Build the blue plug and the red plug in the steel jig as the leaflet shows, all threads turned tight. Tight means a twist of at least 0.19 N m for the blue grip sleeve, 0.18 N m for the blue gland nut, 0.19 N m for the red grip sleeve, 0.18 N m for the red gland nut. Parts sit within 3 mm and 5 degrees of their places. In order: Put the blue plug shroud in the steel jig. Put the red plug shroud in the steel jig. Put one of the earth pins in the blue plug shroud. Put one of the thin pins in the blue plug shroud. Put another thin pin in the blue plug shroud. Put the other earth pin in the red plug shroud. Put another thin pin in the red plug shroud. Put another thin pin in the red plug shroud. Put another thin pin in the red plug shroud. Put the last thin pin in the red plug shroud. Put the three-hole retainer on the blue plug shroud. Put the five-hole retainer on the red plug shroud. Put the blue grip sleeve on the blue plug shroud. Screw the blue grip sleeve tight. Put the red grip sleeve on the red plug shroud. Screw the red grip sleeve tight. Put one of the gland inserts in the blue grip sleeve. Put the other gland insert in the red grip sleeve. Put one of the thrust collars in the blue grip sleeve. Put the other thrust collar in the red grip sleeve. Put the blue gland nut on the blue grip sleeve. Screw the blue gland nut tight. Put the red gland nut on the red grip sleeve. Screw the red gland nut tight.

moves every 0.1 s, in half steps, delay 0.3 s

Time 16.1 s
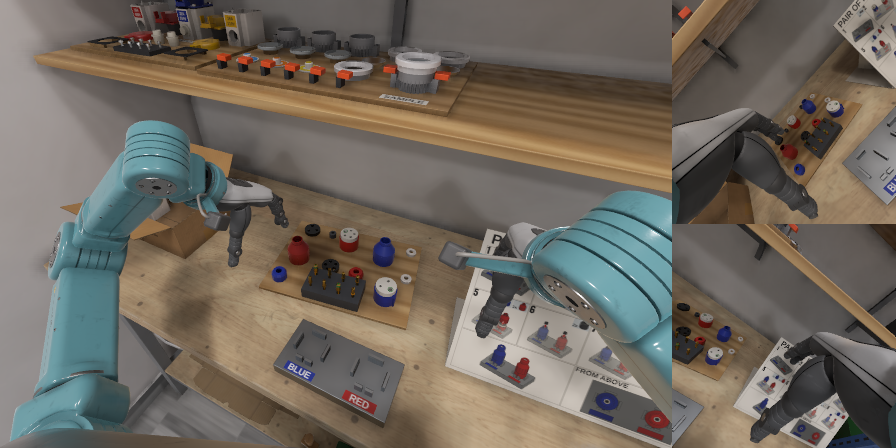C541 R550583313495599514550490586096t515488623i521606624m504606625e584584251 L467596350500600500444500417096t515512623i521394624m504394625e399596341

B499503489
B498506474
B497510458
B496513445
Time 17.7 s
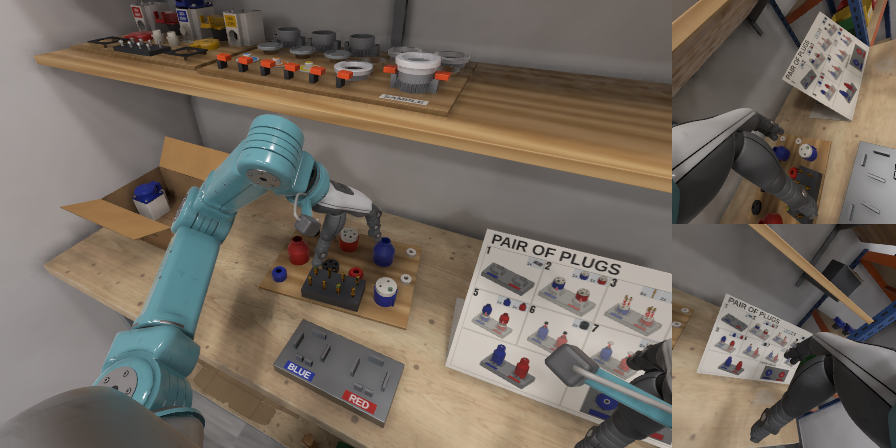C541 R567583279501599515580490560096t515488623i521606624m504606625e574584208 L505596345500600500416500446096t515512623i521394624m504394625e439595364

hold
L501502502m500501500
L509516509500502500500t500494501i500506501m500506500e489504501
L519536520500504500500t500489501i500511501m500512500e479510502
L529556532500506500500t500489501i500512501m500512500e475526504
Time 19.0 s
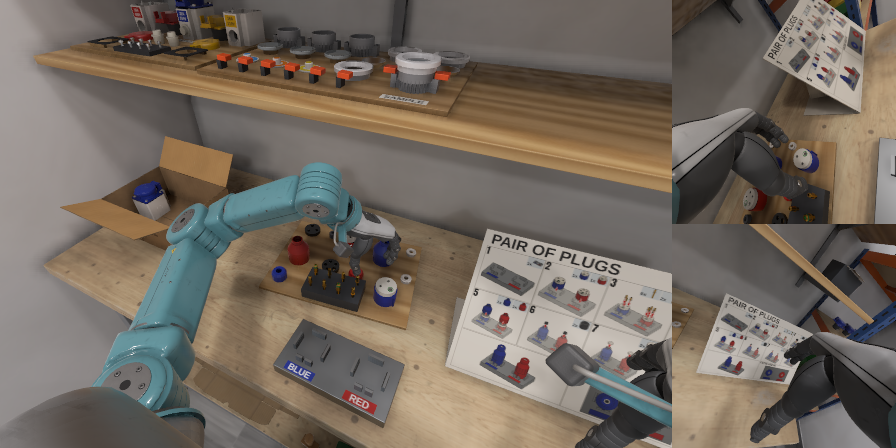C541 R567583279501599514580490560096t515488623i521606624m504606625e574585208 L521626361500600500410500457060t515489625i521415626m504413625e434609365

L530570532499506498500
L520550521501504497500
L510534511502504499500
L504516504
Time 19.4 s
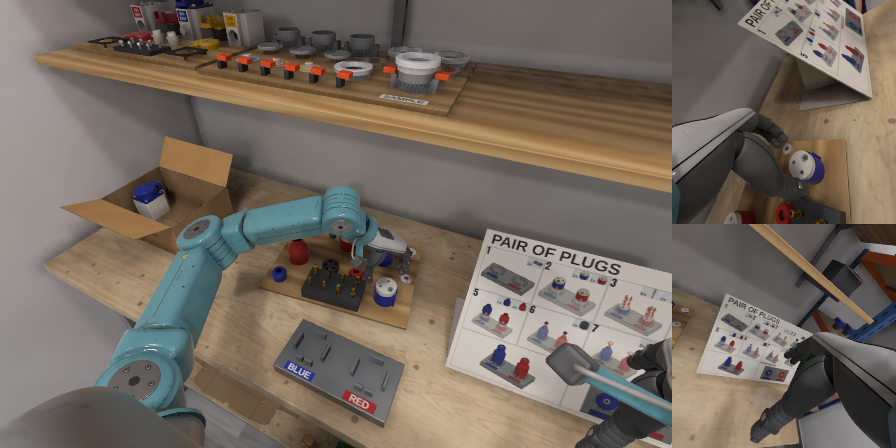C541 R567583279501599514580490560096t515488623i521606624m504606625e574584208 L529643370499600499407499464065t515493625i521413626m504413625e437615365

hold
hold
hold
hold
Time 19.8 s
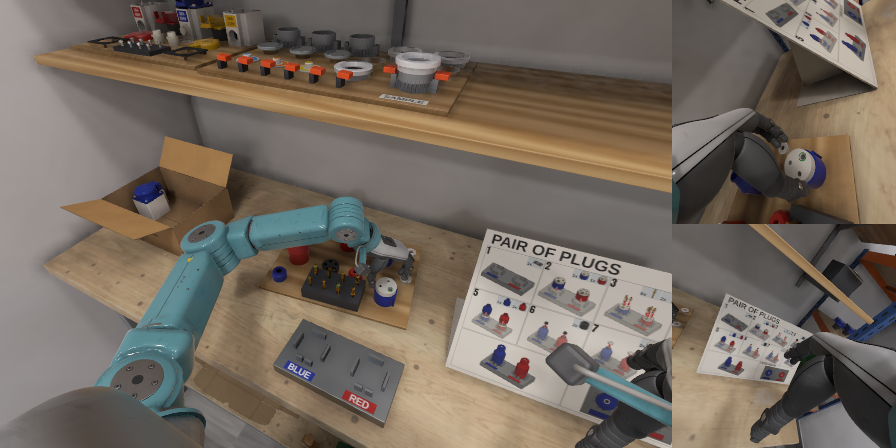C541 R567583279501599514580490560096t515488623i521606624m504606625e574584208 L530647371500600500406500465065t515493625i521413626m504413625e437617365

L500500500
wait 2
L500508500
L500516500
L500526500
L500528500t500498500i500501500m500503500
L500524500t500496500i500503500m500505500
L500516500i500504500m500505500
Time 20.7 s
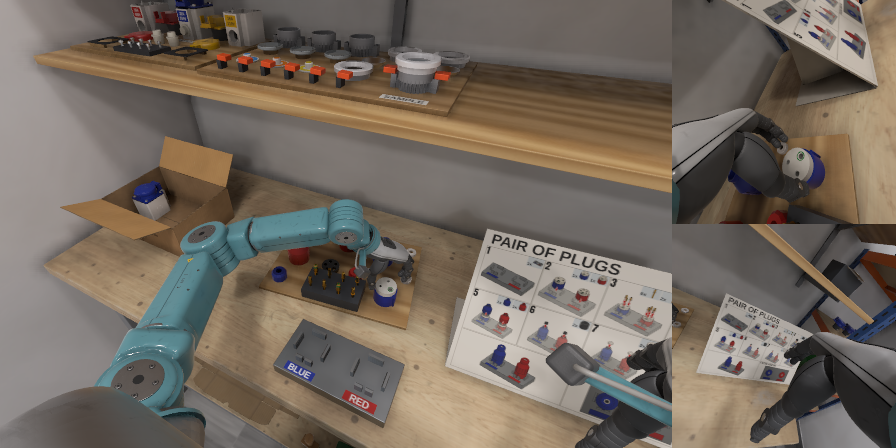C541 R567583279501599514580490560096t515488623i521606624m504606625e574584208 L531650371500600500406500465065t515493625i521413626m504413625e437618365

Lt500497500m500505500
Lt500497500i500504500m500505500
L500500500t500497500i500504500m500505500
Lt500496500i500504500m500505500
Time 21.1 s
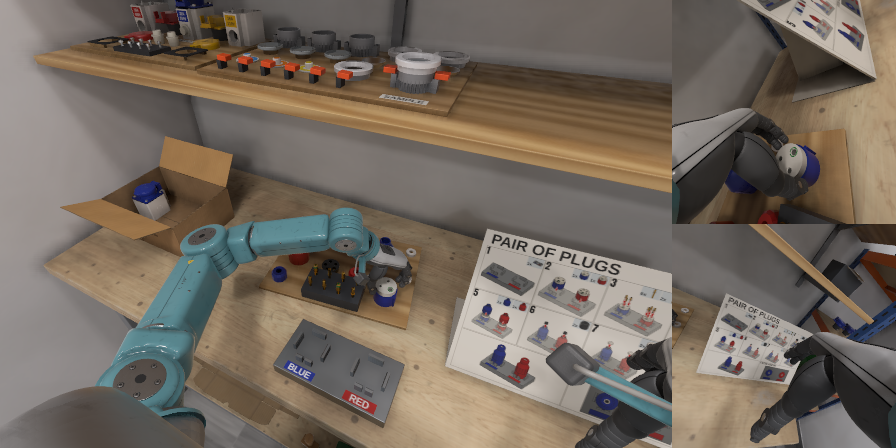C541 R567583279501599514580490560096t515488623i521606624m504606625e574584208 L530654371500600500406500465057t515489625i521417626m504418625e436619364

Li500505500m500505500
Lt500496500i500505500m500505500
Lt500501500i500506500m500500499
Li500506500m500499500
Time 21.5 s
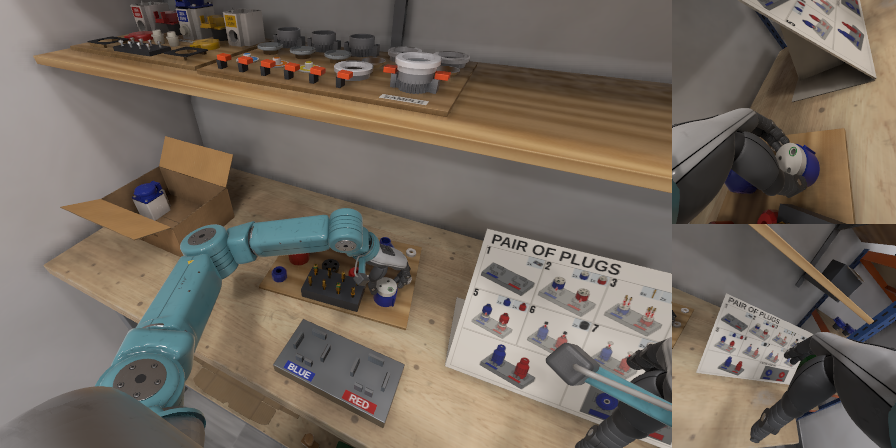C541 R567583279501599514580490560096t515488623i521606624m504606625e574584208 L530654371500600500406500465048t515486625i521422626m504424625e436619364

Lt500493499i500504499m500503499
Lt500490499
Lt500490499i500503499
L500492500t501490499i500505499m500503500
L500476500t501489499i500506499m500504500
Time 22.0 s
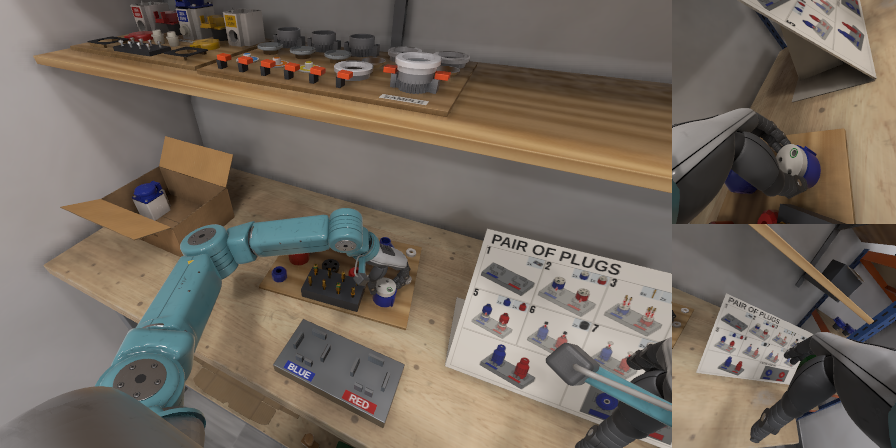C541 R567583279501599514580490560096t515488623i521606624m504606625e574584208 L530654371500600500406500465046t515487625i521426626m504426625e436619364

L500454500t501489499i500507499m500505499
L500436500t501487499i499508499
L484434486500510500500t501486498i499509498m500506498
L454446458498530501500
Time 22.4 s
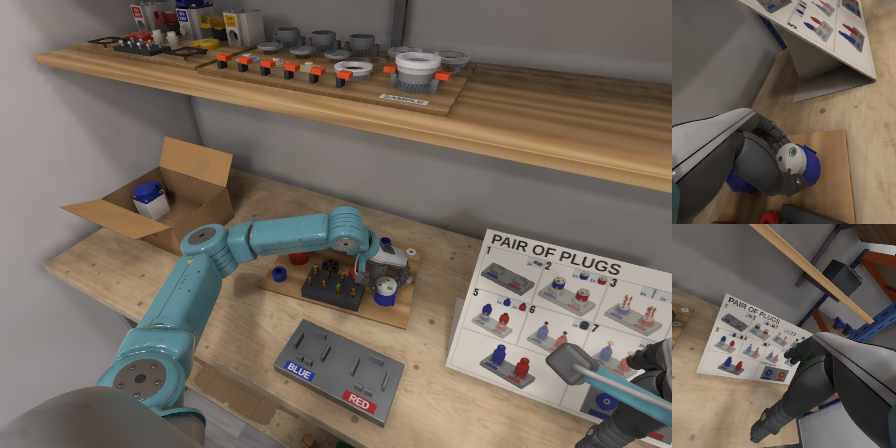C541 R567583279501599514580490560096t515488623i521606624m504606625e574584208 L530651371500600500406500465044t515485624i521426625m504426626e437618365

L428462437500550500500t501484497i500510498e430478495
L417478428500560500500t501483497i500510498m500506498
L413492425498564501500t501482497i500511498m500507498
L415500424498568501500t501481497i499512498
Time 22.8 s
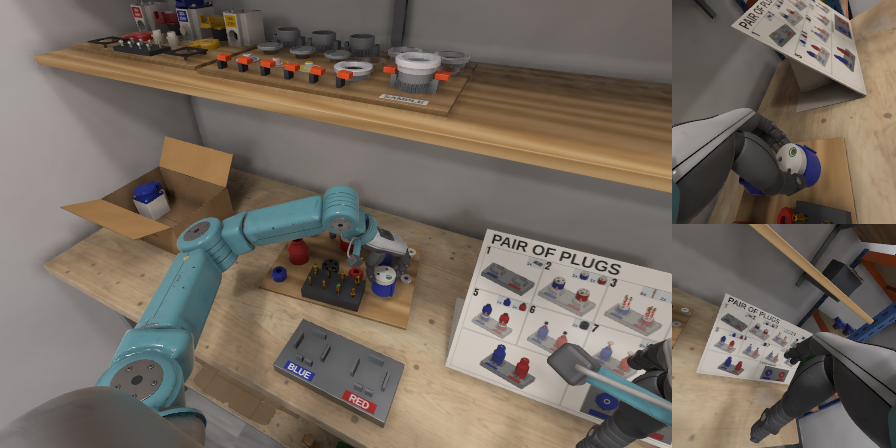C541 R567583279501599514580490560096t515488623i521606624m504606625e574584208 L524639366500600500402500479044t515485625i521426625m504426625e430614364

L415502424498568501500t501480496m501508498
L412506423498566501500t501479496i499513497
L419512427498560501500t501478496i500514497
L430518436498550501500t501477496i500515497m500509498
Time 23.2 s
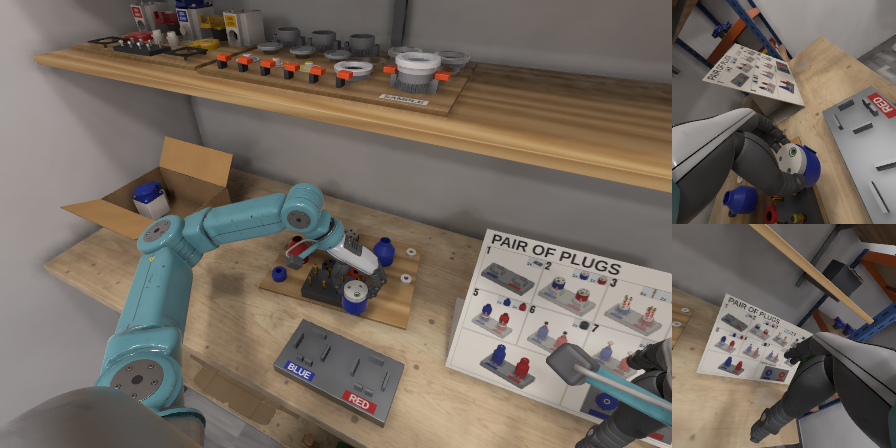C541 R567583279501599514580490560096t515488623i521606624m504606625e574584208 L506637351500600501403500525043t515485624i521427625m504426625e414611361

L448524454498536501500t501476495
L471528474498520501500t502475495i499516496m500510497
L488522490498510501500t502474494
L496510497t502473494i499517496m501511497
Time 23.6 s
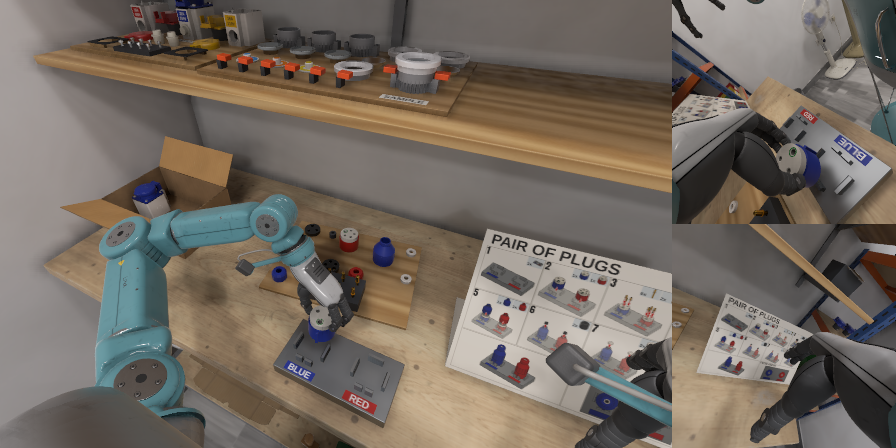C541 R567583279501599514580490560096t515488623i521606624m504606625e574584208 L490640337500600501420500560043t515485624i522427625m504426625e403608356

Lt502472494
Lt503471493i499518495
Lt503470492i499519495m500512496
Lt503469492
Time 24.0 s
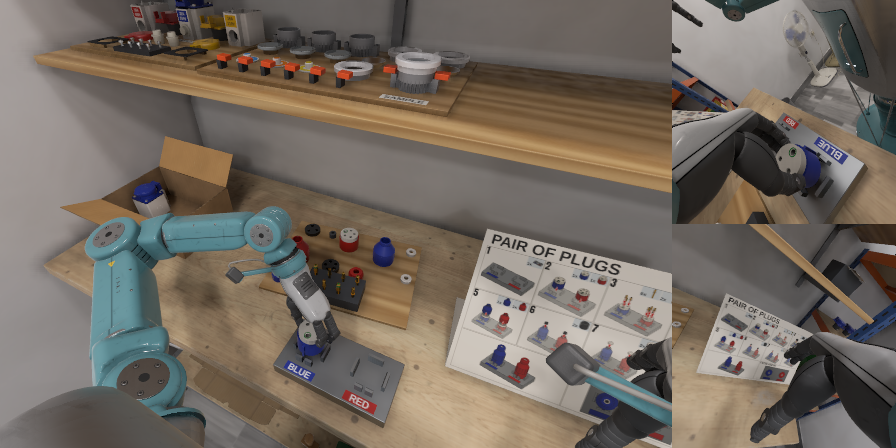C541 R567583279501599514580490560096t515488623i521606624m504606625e574584208 L488643335500600500425500566043t515485624i521427625m504426625e402607355

Lt502473494i499517496m500511496
hold
hold
L500502500501500497500
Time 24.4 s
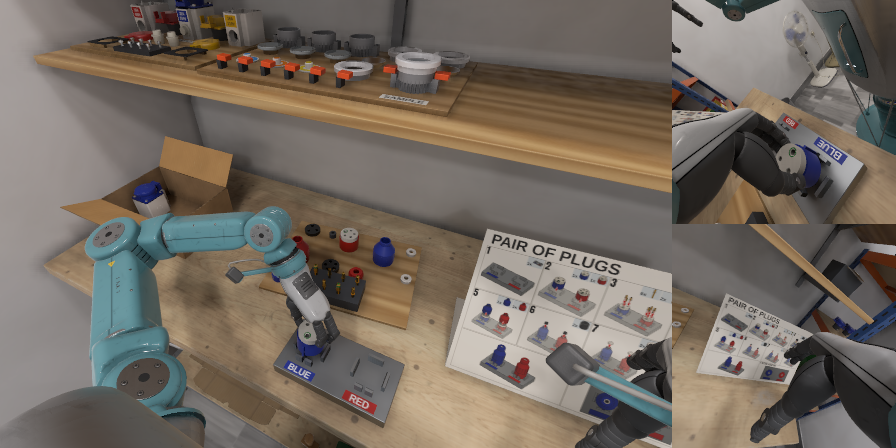C541 R567583279501599514580490560096t515488623i521606624m504606625e574584208 L488643335500600500425500566042t515484624i521427625m504426626e402607355

L498504501504500491500
L496506502504498491500
L496508502
L500508500
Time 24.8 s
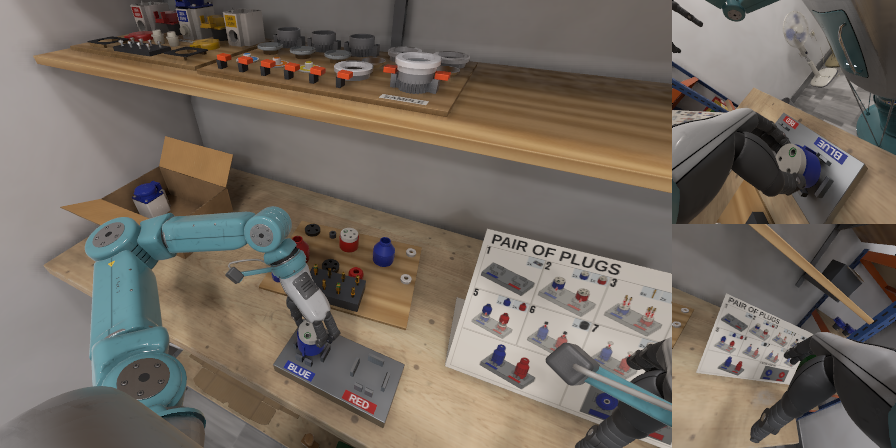C541 R567583279501599514580490560096t515488623i521606624m504606625e574584208 L488643335501600500425501566043t515485624i521427625m504426625e400607354

L500506500
L500504500
L500504500
L500506500
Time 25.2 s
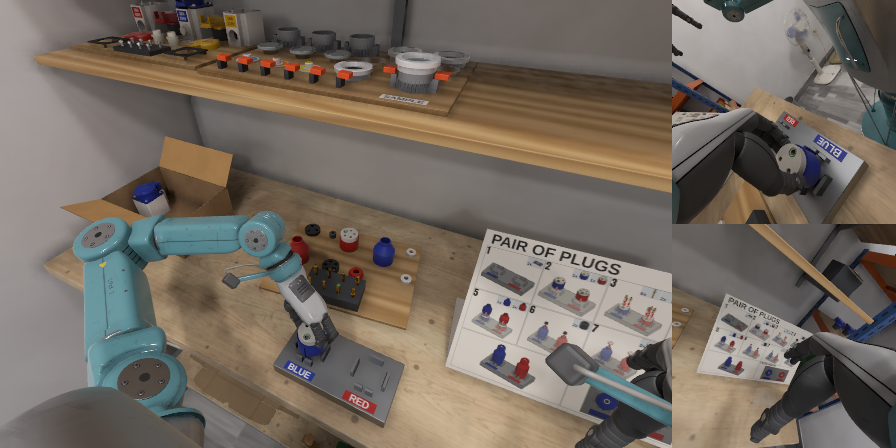C541 R567583279501599514580490560096t515488623i521606624m504606625e574584208 L488645335505600502424502565043t515485624i521427625m504426625e399606353

L500510500
L500510500
L500512500
L500512500
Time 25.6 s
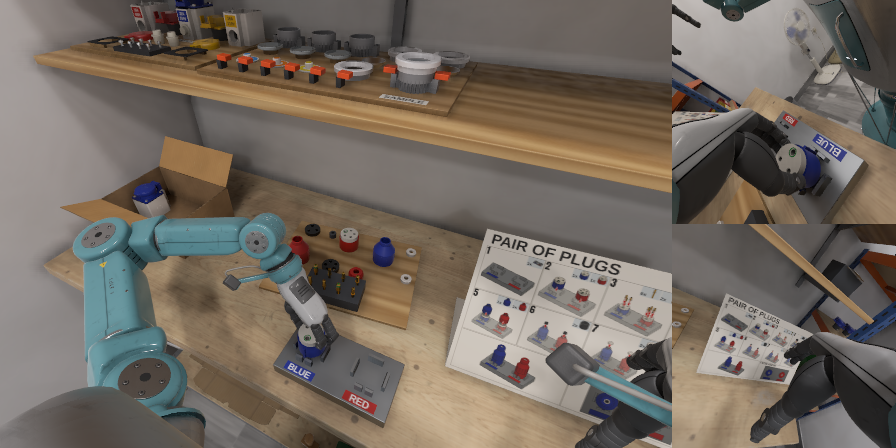C541 R567583279501599514580490560096t515488623i521606624m504606625e574584208 L488646335505600502424502565043t515485624i521427625m504426625e398606353

L500512500
L500510500
L500506500
L500500500t502471493m501512496
